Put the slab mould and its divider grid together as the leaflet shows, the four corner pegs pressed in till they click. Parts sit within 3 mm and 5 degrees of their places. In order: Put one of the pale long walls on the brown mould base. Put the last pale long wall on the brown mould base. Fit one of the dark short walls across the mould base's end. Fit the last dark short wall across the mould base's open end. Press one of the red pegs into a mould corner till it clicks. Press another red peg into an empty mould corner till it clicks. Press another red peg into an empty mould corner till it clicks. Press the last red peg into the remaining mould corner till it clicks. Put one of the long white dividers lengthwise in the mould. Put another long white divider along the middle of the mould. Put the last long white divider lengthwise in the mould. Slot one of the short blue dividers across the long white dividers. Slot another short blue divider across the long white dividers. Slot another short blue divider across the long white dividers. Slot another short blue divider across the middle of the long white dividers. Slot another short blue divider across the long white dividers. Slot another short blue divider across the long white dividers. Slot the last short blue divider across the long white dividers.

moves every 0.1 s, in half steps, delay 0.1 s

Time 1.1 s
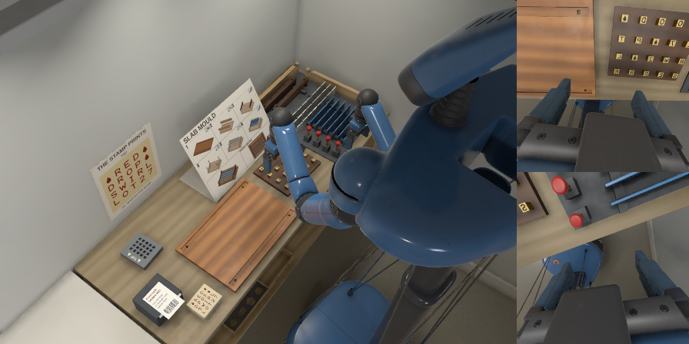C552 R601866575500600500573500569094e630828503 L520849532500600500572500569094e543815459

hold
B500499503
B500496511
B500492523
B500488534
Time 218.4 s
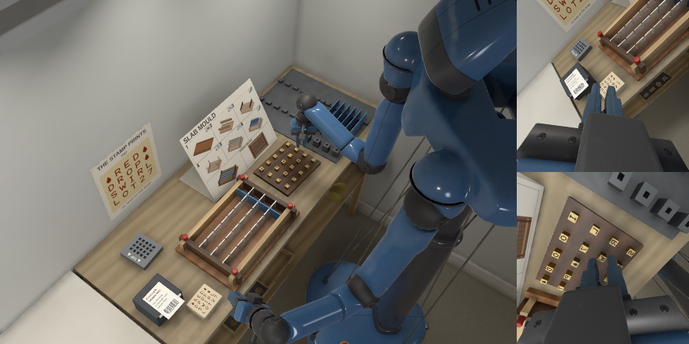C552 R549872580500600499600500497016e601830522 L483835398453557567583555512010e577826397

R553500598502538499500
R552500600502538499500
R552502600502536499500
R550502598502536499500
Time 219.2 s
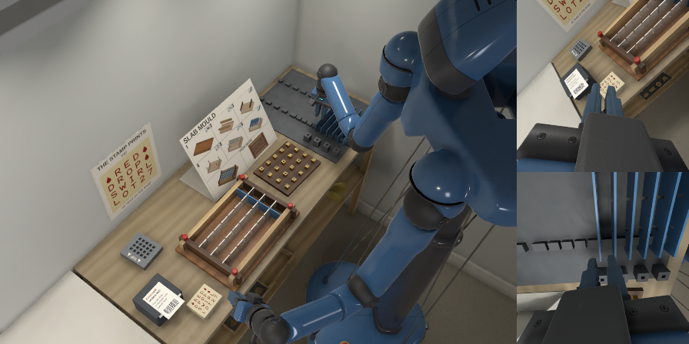C552 R572874621500600499584500446016e595826546 L483835398453557567583555512010e577826397

R518518535502514499500
R506516513
hold
hold
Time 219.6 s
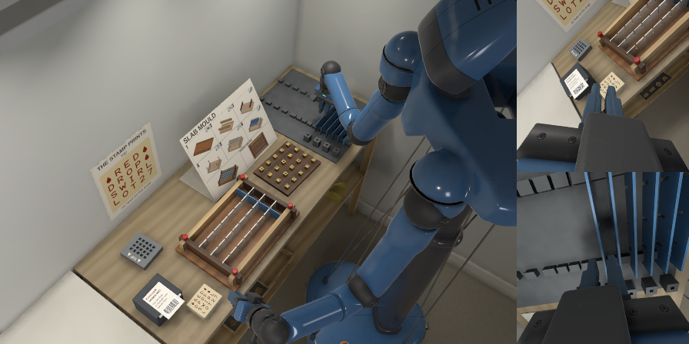C552 R574877626500600500581499441016e595825549 L483835398453557567583555512010e577826397

hold
hold
R508514509
R514530517
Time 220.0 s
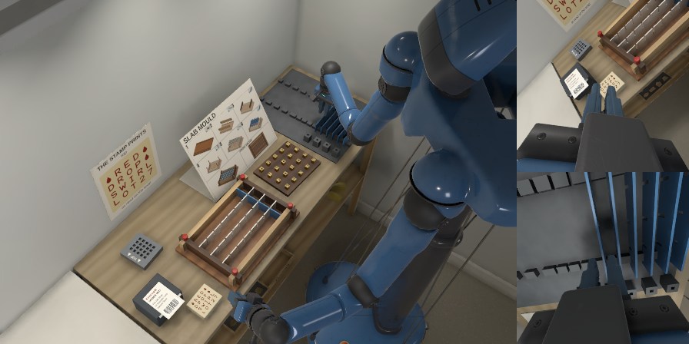C552 R575878626500600500581499441016e595825549 L483835398453557567583555512010e577826397

R513542516501500502500
R508546509
R504536505
R501522502
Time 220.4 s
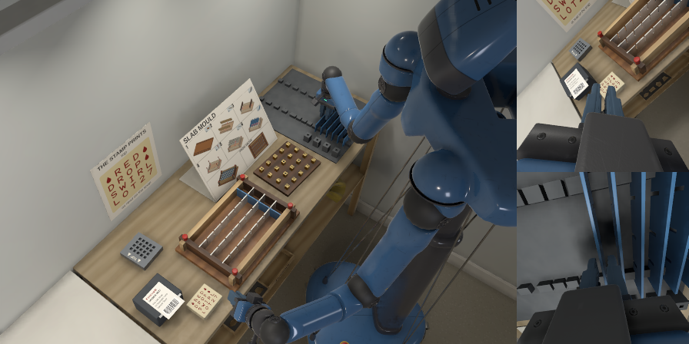C552 R577887629500600500581500441016e596824551 L483835398453557567583555512010e577826397

R500510500
R500502500
hold
hold
R500500500500500500484
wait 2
R500498500
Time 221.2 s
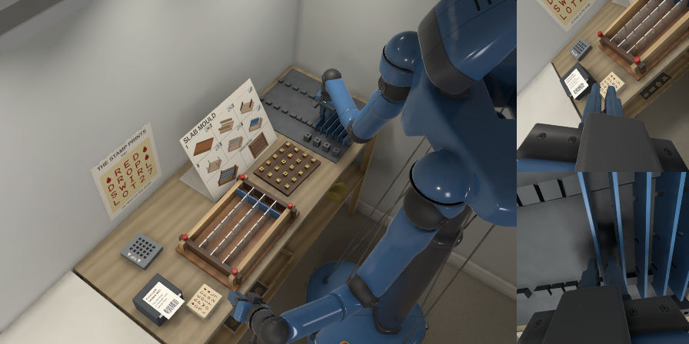C552 R577889629500600500581500441016e596824551 L483835398453557567583555512010e577826397

hold
hold
R500488500
R500468500
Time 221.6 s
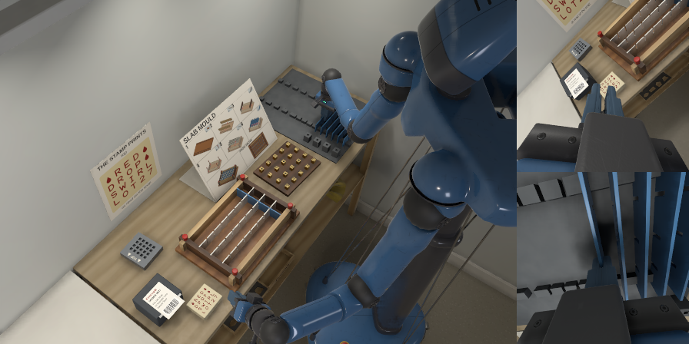C552 R577889629500600500581500441003e596824551 L483835398453557567583555512010e577826397

R500442500503500500500
R497414497506498501500
R489408480508494501500
R477420459511486501500
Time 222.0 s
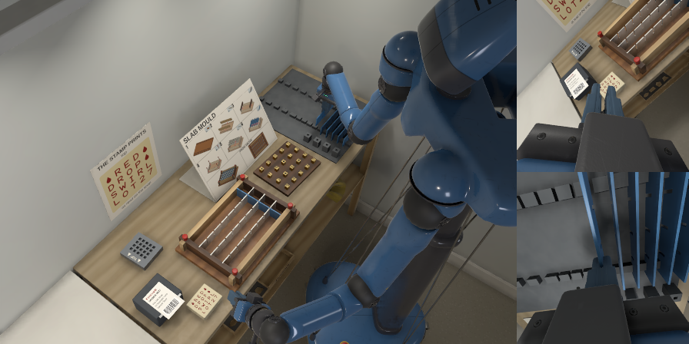C552 R576873628499600504581503442003e596825548 L483835398453557567583555512010e577826397

R463444438508478501500
R453470419504472499500
R450490409503468497500
R449498405502468496500
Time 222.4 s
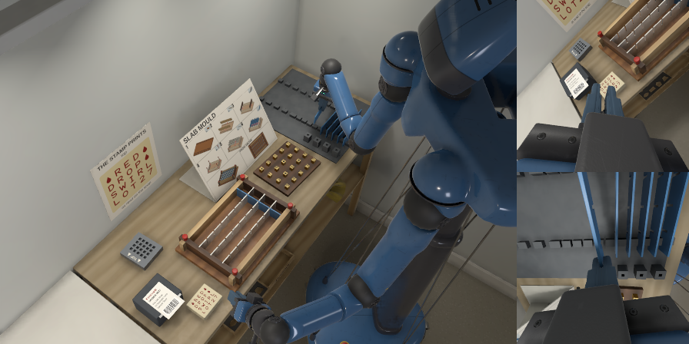C552 R567863613498599510590506458003e597829535 L483835398453557567583555512010e577826397

R448500406500468497500
R448502406499466498500
R449502405499466498500
R449502405500468497500
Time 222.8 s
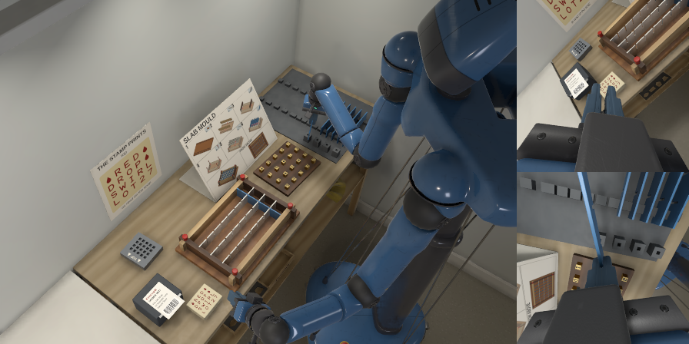C552 R556863593498599511598504482003e600830523 L483835398453557567583555512010e577826397

R447502404500468497500
R447502404499468498500
R447500404499468498500
R448500406500468500500
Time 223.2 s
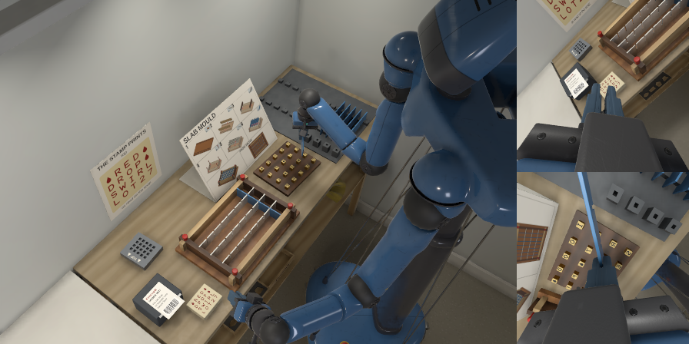C552 R544863572498599511600502506003e605830518 L483835398453557567583555512010e577826397

R448502406500466500500
R448502403499466498500
R448502403499468498500
R447502404499468498500
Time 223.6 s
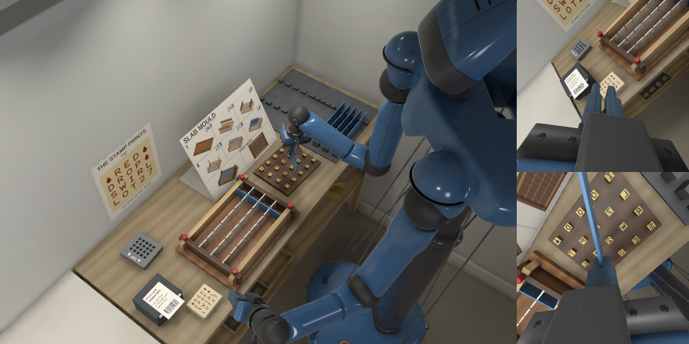C552 R532863551496599511595500530003e605830519 L483835398453557567583555512010e577826397

R447502404500466500500
R447500404502468499500
R447500404502468499500
R447500404500466500500
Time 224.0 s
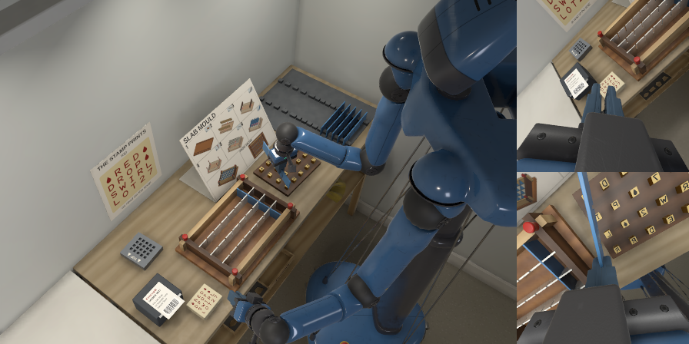C552 R520863530495599512585498553003e597830519 L483835398453557567583555512010e577826397

R448502406500468497500
R448502406502468493500
R454510414502470490500
R462522428501476489500
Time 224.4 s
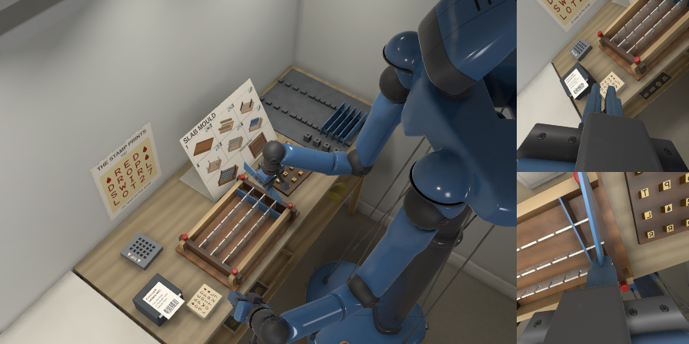C552 R508863510496599512570494572003e584828516 L483835398453557567583555512010e577826397

R473528447502482490500
R484526467502488493500
R492520483501492494500
R498512494
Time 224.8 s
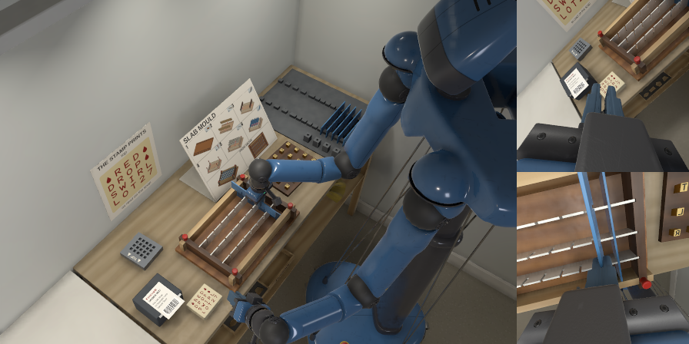C552 R503869500501599514560488579003e578826512 L483835398453557567583555512010e577826397

hold
R500500500
hold
hold
R500504500
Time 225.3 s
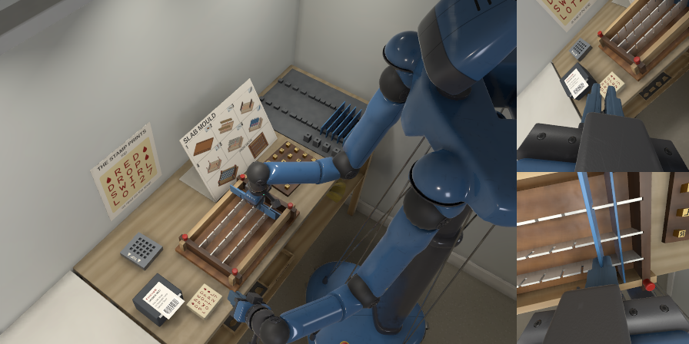C552 R503870500502599514559488580003e577826512 L483835398453557567583555512010e577826397

R500508500
R502508499501500502500
R503508497
R504506499
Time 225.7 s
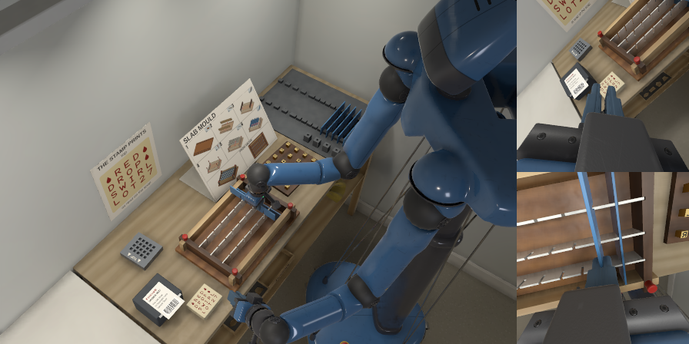C552 R503872499501599514559488580003e578826512 L483835398453557567583555512010e577826397

R504504499499500498500
R502504499497500497500
R500504500497500497500
R500504500496500495500
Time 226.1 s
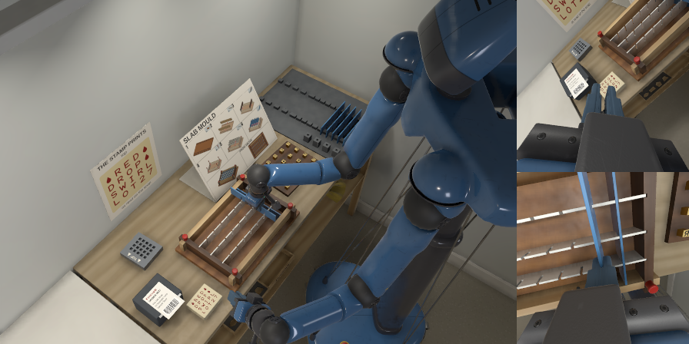C552 R503873499503599513559488580003e578826512 L483835398453557567583555512010e577826397

R498506501496500495500
R498506501496500495500
R500504500496500495500
R500502500
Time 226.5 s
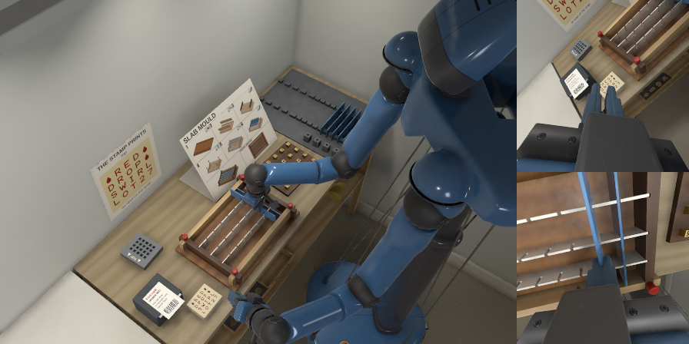C552 R503875499507599510558488580003e576826513 L483835398453557567583555512010e577826397

hold
hold
R500508500
R500516500
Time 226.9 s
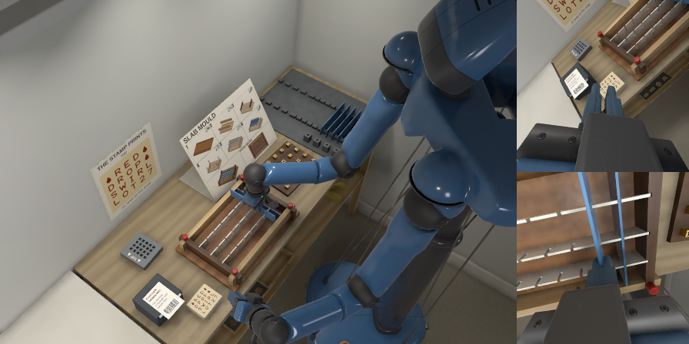C552 R503876499507599510558488580003e576826513 L483835398453557567583555512010e577826397

R500516500
R500512500
R500510500
R500508500
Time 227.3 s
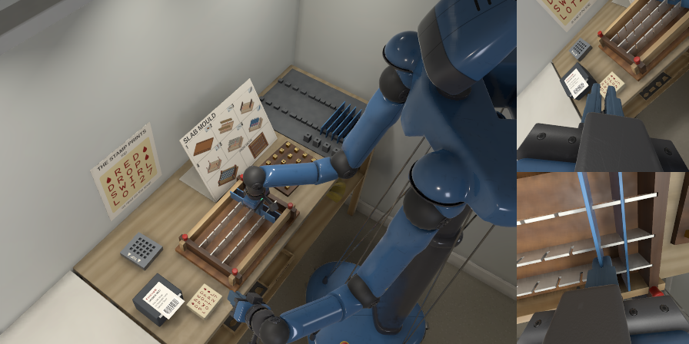C552 R503879499507599510558488580003e576826513 L483835398453557567583555512010e577826397

R500504500
R499502498
R497502497
R497502497498500501500
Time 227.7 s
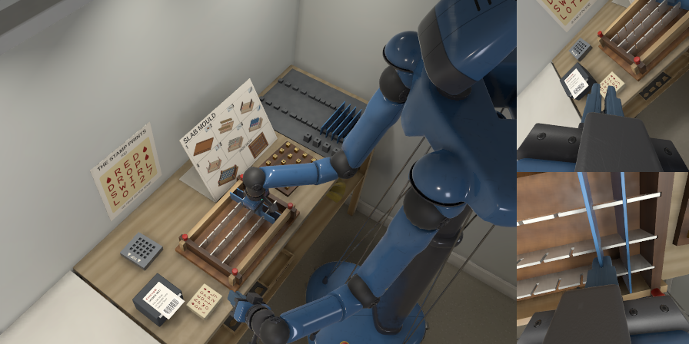C552 R503880499507599510558488580003e576826513 L483835398453557567583555512010e577826397

R499504498494500505500
R499504498489500509500
R500504500488498510500
R500504500489498509500
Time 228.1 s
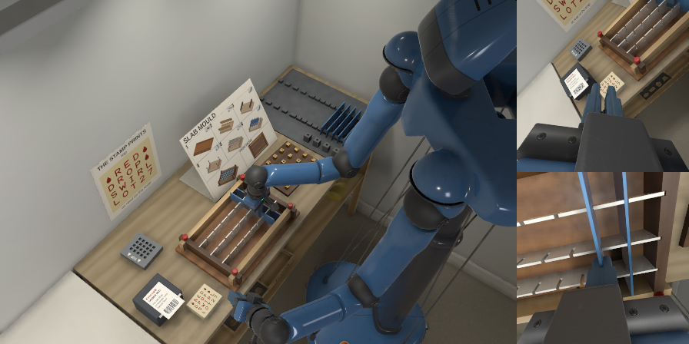C552 R502881499502600503559496581003e579827514 L483835398453557567583555512010e577826397

R500502500494500505500
hold
hold
R500512500
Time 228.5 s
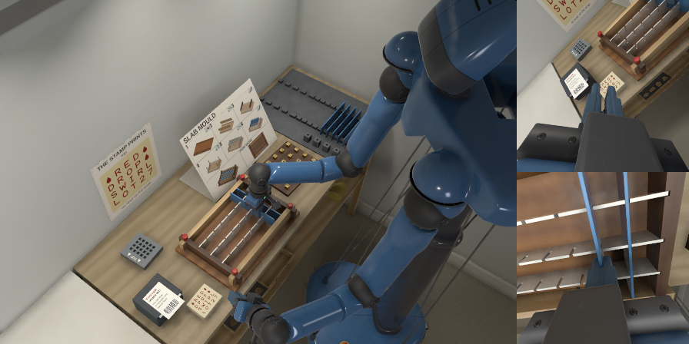C552 R502881499499600501559500581003e581827515 L483835398453557567583555512010e577826397

R500524500
R500522500
R500512500
hold
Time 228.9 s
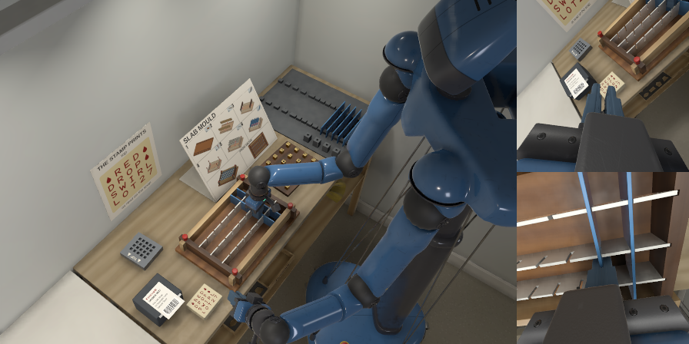C552 R502885499499600500559500581003e581827515 L483835398453557567583555512010e577826397

hold
R500502500500500500513
hold
hold
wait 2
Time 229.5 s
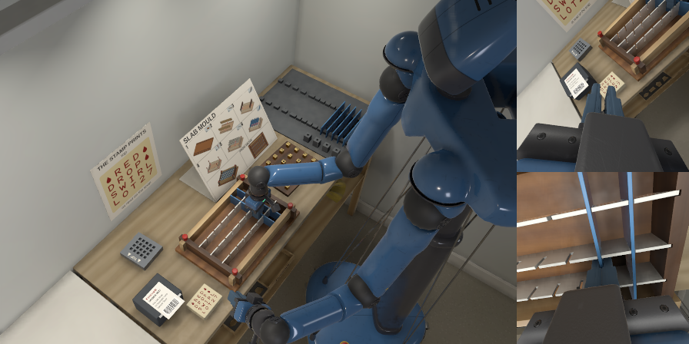C552 R502885499500600500559500581016e581827515 L483835398453557567583555512010e577826397

hold
R502494499
R502474499
R501452502
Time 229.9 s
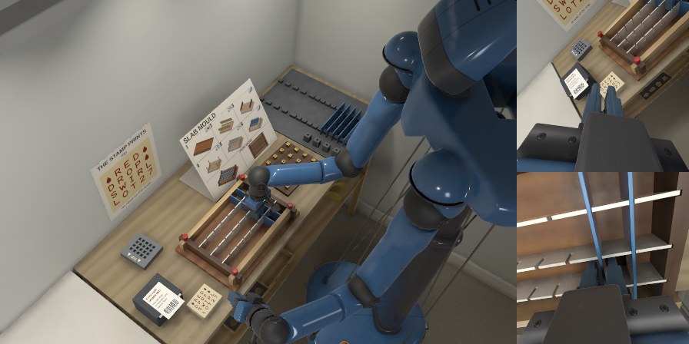C552 R503884499500600500559500581016e581827515 L483835398453557567583555512010e577826397

R508440514500504500500
R518442529500512500500
R534464555500520500500
R548488579500528500500
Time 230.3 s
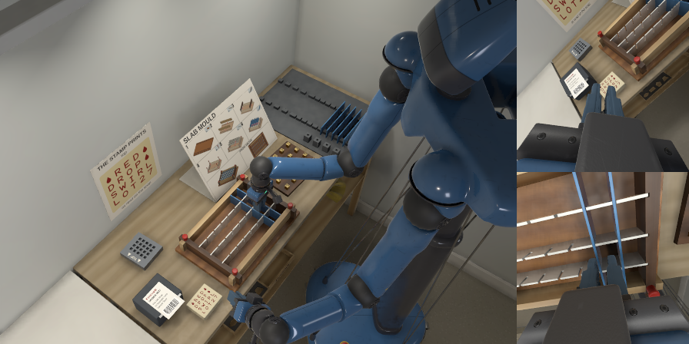C552 R504873502499600500562500578016e583828516 L483835398453557568583555512010e577826397

R555500591499534498500
R557502593499534498500
R557502593502534499500
R558502592502534499500
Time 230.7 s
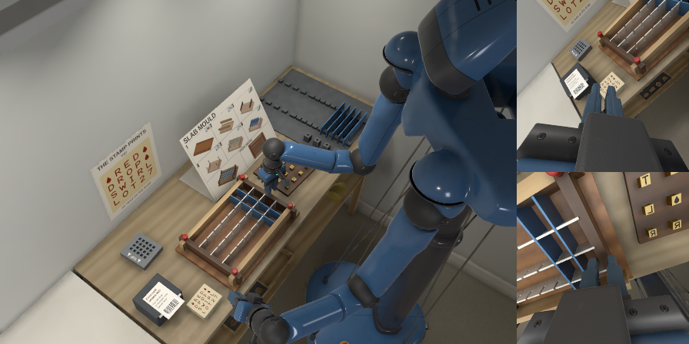C552 R516872521499600499579501562016e594830520 L483835398453557568583555512010e577826397

R557502590502534499500
R555502591502534499500
R557502593503534500500
R557502593503532500500
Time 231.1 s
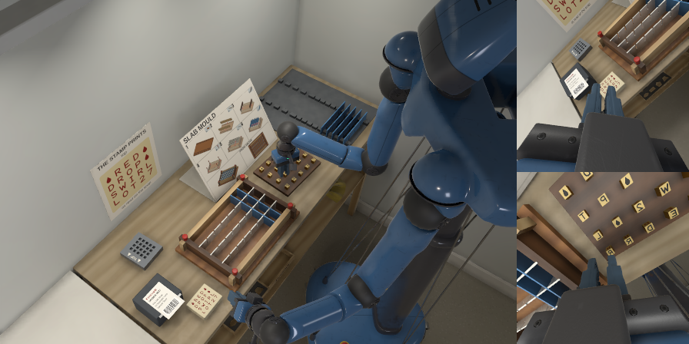C552 R530872543499600499593501536016e606830518 L483835398453557568583555512010e577826397

R557502593502532499500
R557500593502534499500
R557500593502534499500
R557502593502534499500
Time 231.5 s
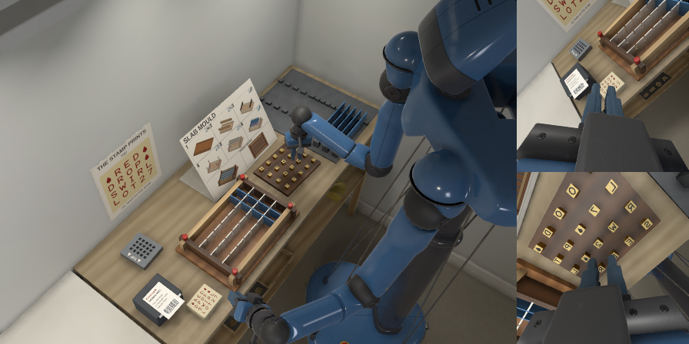C552 R543872563499600499599501511016e606830517 L483835398453557567583555512010e577826397

R555502594502534499500
R555502594502534499500
R557502593502534499500
R557502593502534499500
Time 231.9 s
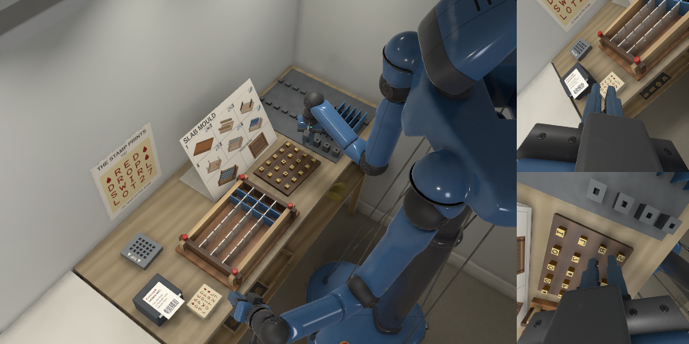C552 R556872583499600499599501486016e602830521 L483835398453557567583555512010e577826397

R557500593503534497500
R557500593503534497500
R556502596502534499500
R557502593500532500500
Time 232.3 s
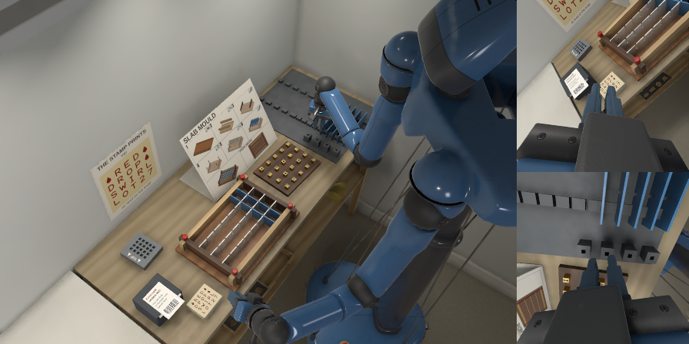C552 R569873603500600500592500460016e598829533 L483835398453557567583555512010e577826397

R551504582499530498500
R541510570500526497500
R525516544502516499500
R512518518
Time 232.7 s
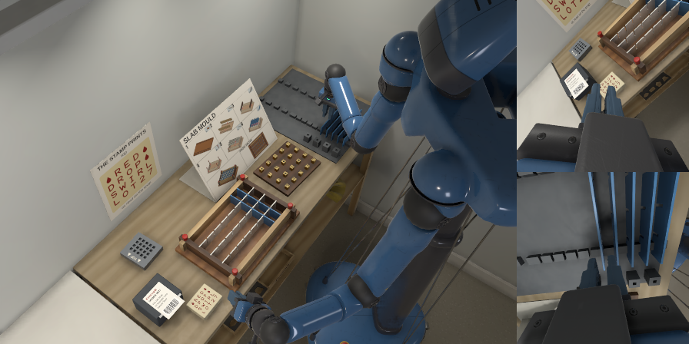C552 R579875620500600499582499442016e598827544 L483835398453557567583555512010e577826397

R505512506503502500500
hold
hold
hold
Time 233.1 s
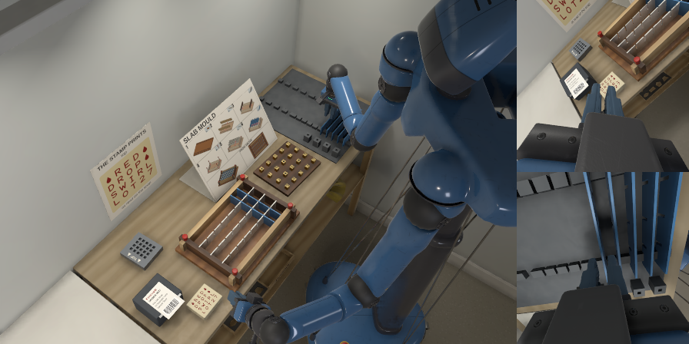C552 R580877621500600500581500441016e598827544 L483835398453557567583555512010e577826397

R506514511
R511530520
R511542517
R508546509
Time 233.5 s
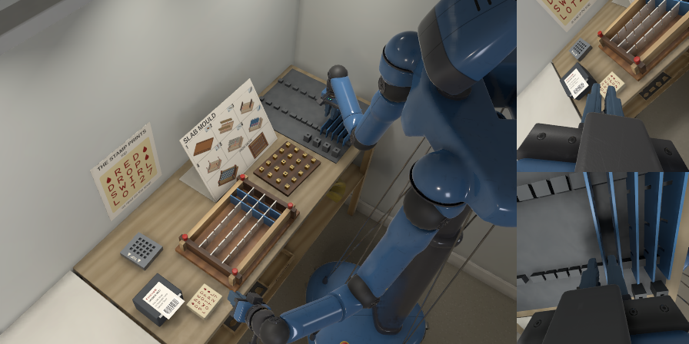C552 R581881624500600500581500441016e598826546 L483835398453557567583555512010e577826397

R504536505
R501522502
hold
hold
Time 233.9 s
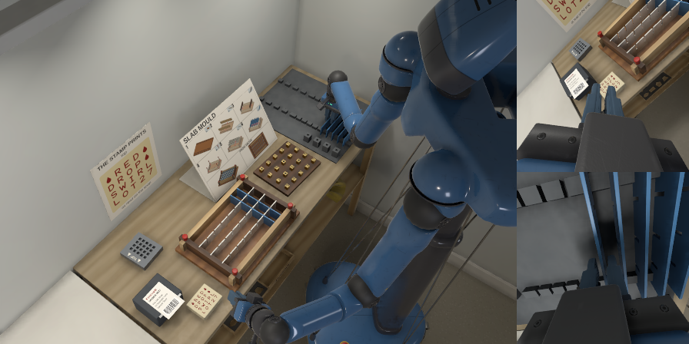C552 R582888625500600500581500441016e598826546 L483835398453557567583555512010e577826397

R500500500
hold
R500500500500500500484
hold
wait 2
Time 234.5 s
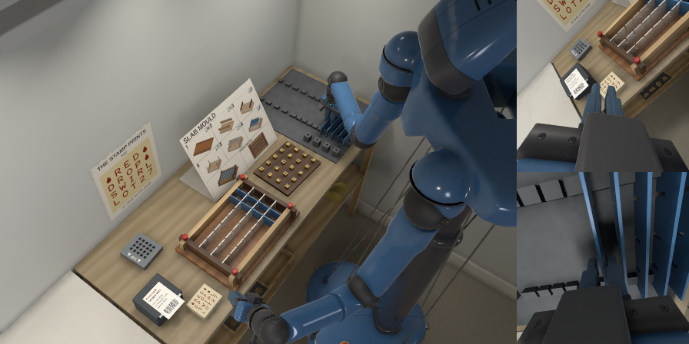C552 R582889625500600500581500441016e598826546 L483835398453557567583555512010e577826397

hold
hold
R500496500
R500478500
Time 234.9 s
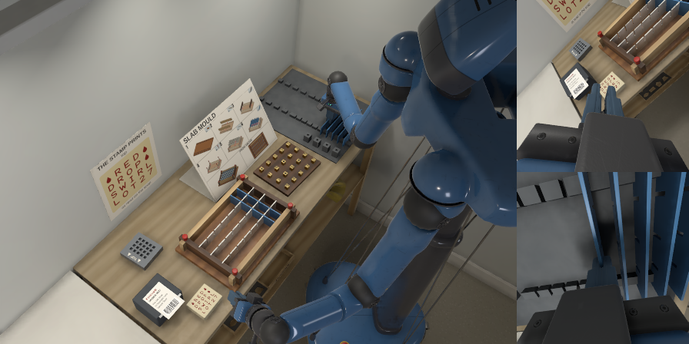C552 R582888625500600500581500441003e598826546 L483835398453557567583555512010e577826397

R500456500
R499428498503498500500
R494410492507496502500
R482412474511492501500
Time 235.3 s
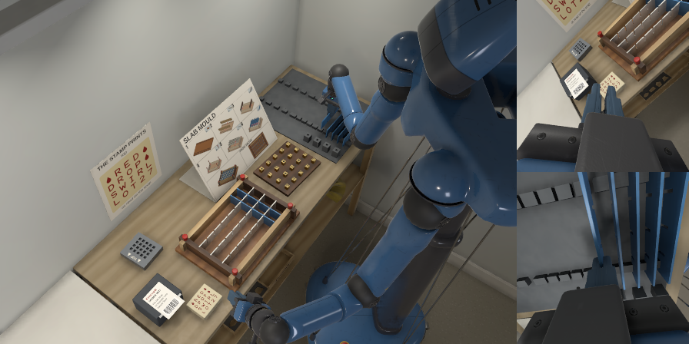C552 R582874624499600503581503442003e598826545 L483835398453557567583555512010e577826397

R470428453511484501500
R458454431507476499500
R449480418504472499500
R444494411503470497500
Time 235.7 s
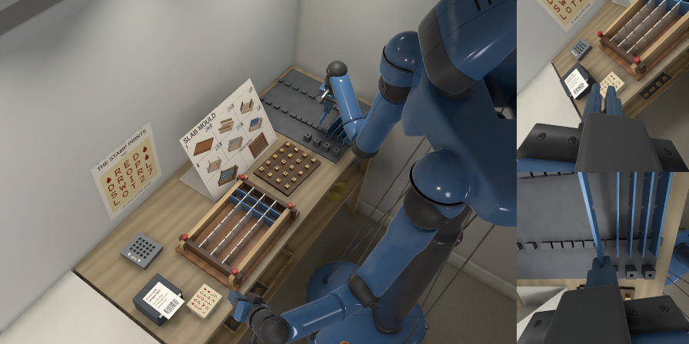C552 R572862610498599510590506456003e599829533 L483835398453557567583555512010e577826397

R445500409500470497500
R445502409499470498500
R445502409499470498500
R446502410499470498500
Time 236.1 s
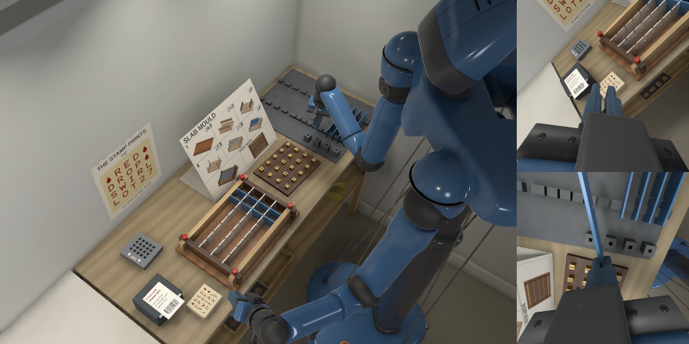C552 R560862591498599511597504478003e602830521 L483835398453557567583555512010e577826397

R443502410499470498500
R443502410499470498500
R443502410500470500500
R445502409500470500500
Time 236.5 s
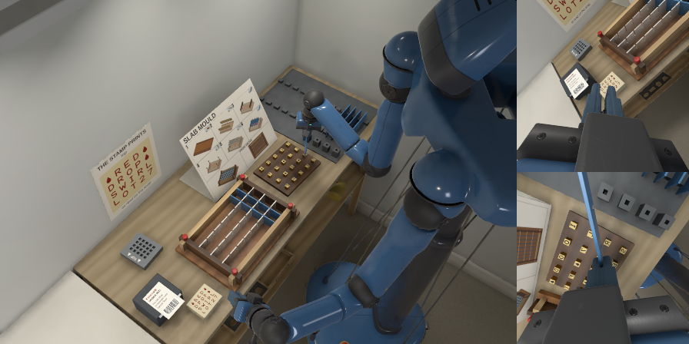C552 R547862571497599511600503501003e607830516 L483835398453557567583555512010e577826397

R445500409499470498500
R445502409499470498500
R442502408499470498500
R443502410499470498500
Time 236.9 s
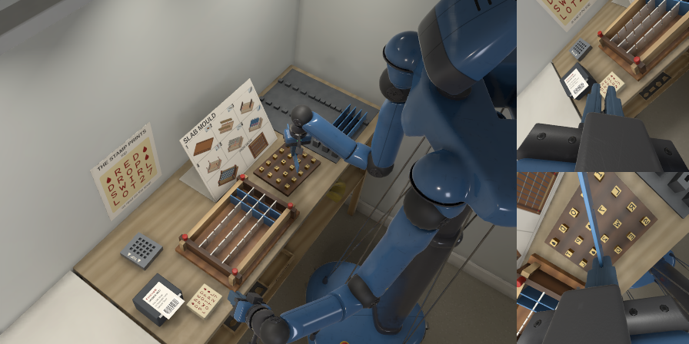C552 R536863553496599511598501521003e608830517 L483835398453557567583555512010e577826397

R445502409499470498500
R443502407500470500500
R442500408500470500500
R443500410500470500500
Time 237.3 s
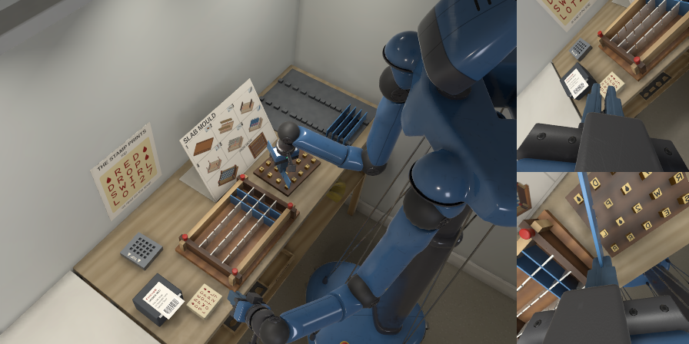C552 R521863531495599511589500545003e600830520 L483835398453557567583555512010e577826397

R443500410500470500500
R443500410502470499500
R443500410502470499500
R443502407502470496500
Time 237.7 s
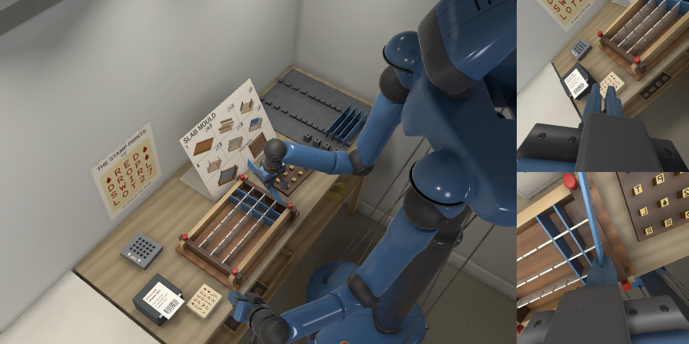C552 R509863511494599511577498564003e588829517 L483835398453557567583555512010e577826397

R446504410502470493500
R453514422502474490500
R464524439504480489500
R476528460502486490500
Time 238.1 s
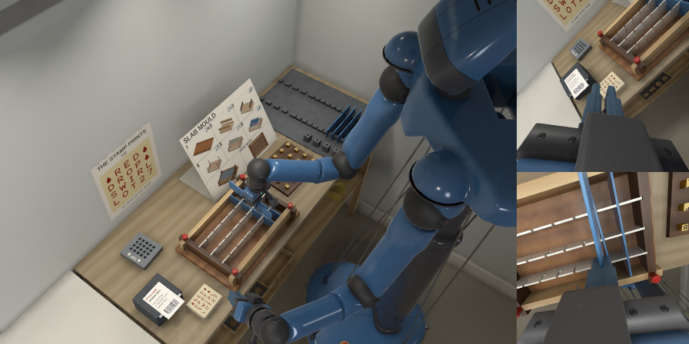C552 R498866495499599513563490577003e574825510 L483835398453557567583555512010e577826397

R487524477502492493500
R495514491
R502506499
R501502502
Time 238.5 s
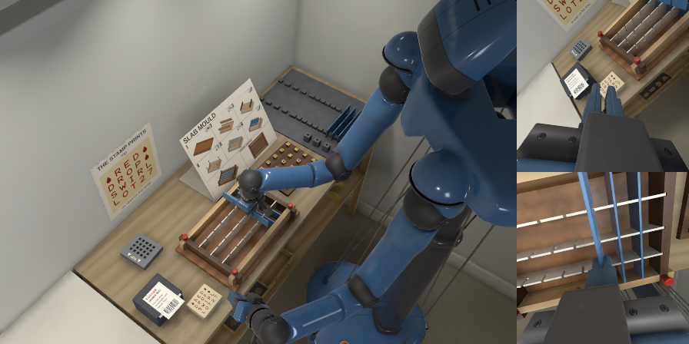C552 R496870492502599514559488579003e571823508 L483835398453557567583555512010e577826397

hold
R500500500
hold
hold
R502504499
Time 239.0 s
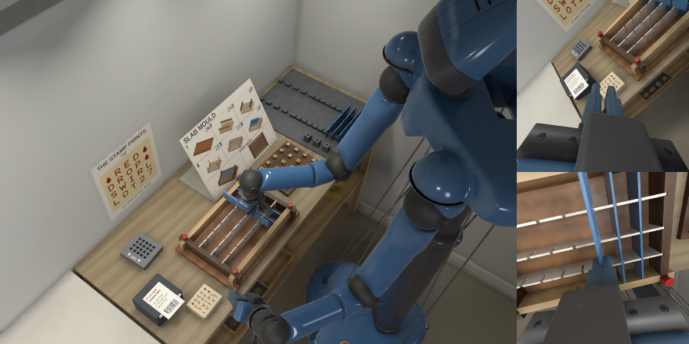C552 R496870492501599514560488579003e571824508 L483835398453557567583555512010e577826397

R502510499
R502510499
R502508499
R504506499
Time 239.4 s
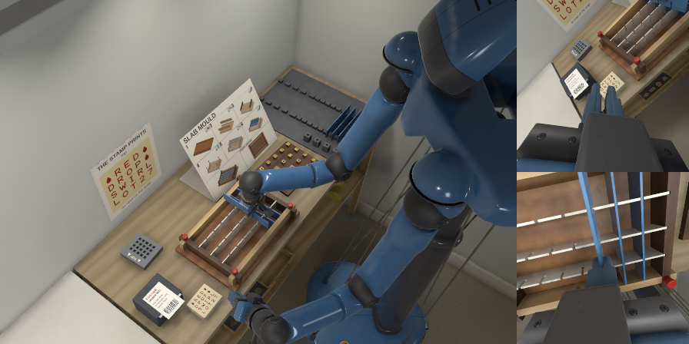C552 R497872491501599514560488579003e571824508 L483835398453557567583555512010e577826397

R504504499
R502504499499498498500
R500504500496498495500
R500504500496500495500
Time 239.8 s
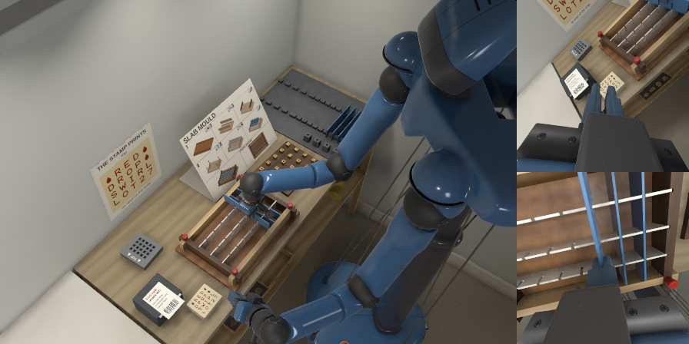C552 R497873491502599513559488580003e571824509 L483835398453557567583555512010e577826397

R500506500496500495500
R498506501496500495500
R498504501496500495500
R500502500
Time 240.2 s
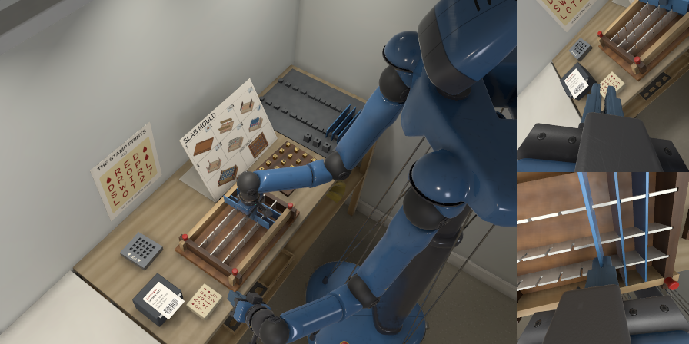C552 R497874491506599510558488580003e569823509 L483835398453557567583555512010e577826397

hold
hold
hold
hold
R500508500
